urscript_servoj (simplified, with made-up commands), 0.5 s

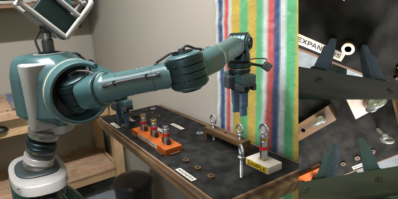R joints 108 54 -101 82 -80 95 -138, 512 -352 187, 0 0 -100, -26 -97 0, 34. L joints 92 59 -109 127 -100 76 -97, 349 221 25, 0 0 -100, 25 -97 0, 41. Torso joints 384. Base. Camera -151 -1025 484, 44 86 -25, 88 -48 -8
right: servoj([1.8883, 0.9494, -1.7698, 1.4302, -1.3985, 1.6606, -2.4077])
right: rq_move(175)
left: servoj([1.6068, 1.0336, -1.8943, 2.2178, -1.7374, 1.3236, -1.6857])
left: rq_move(159)
set_torso([0.384])
set_base([0.000, 0.000, 0.0000])

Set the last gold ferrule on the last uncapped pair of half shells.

left: servoj([1.6082, 1.0339, -1.8926, 2.2184, -1.7353, 1.3256, -1.6856])
left: rq_move(210)
